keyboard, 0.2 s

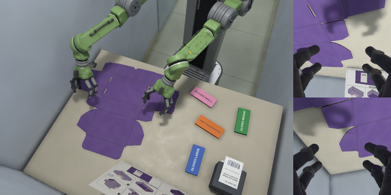R -385 966 549, -15 86 -49, 87 -12 -47, 80, tips 18 -49 147, 18 48 147, -18 48 147, -18 -48 147. L -31 965 461, -41 85 -32, 79 16 -60, 80, tips 18 48 146, 18 -48 147, -18 -48 147, -18 48 147. Base. Camera 1080, -6 88 46, 100 7 0

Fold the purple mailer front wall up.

R> x1 L> x1
